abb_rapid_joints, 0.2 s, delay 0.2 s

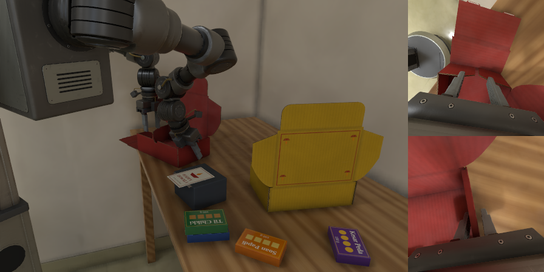R joints 79 -1 -121 87 -67 -35 4, 536 -72 26, 44 -14 -89, -8 -99 11, 24. L joints 83 20 -107 82 -70 -3 57, 553 181 81, 0 -1 -100, 100 -9 0, 51. Torso joints 792. Base. Camera -267 -739 475, 74 58 -34, 62 -79 0
T_ROB_R: MoveAbsJ [79.2,-0.5,-121.1,86.6,-66.7,-35.3,3.8], vmax, fine, tool0;
T_ROB_R: g_MoveTo 24.4;
T_ROB_L: MoveAbsJ [83.4,20.5,-107.1,81.8,-69.6,-3.3,56.6], vmax, fine, tool0;
T_ROB_L: g_MoveTo 50.5;
Set_torso [791.6];
Set_base [0.0,0.0,0.0];

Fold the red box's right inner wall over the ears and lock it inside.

T_ROB_R: MoveAbsJ [80.5,3.0,-120.0,92.5,-63.4,-40.3,6.6], vmax, fine, tool0;
T_ROB_R: g_MoveTo 21.4;
T_ROB_L: MoveAbsJ [82.8,20.1,-107.5,80.6,-69.0,-3.1,55.6], vmax, fine, tool0;
T_ROB_L: g_MoveTo 51.9;
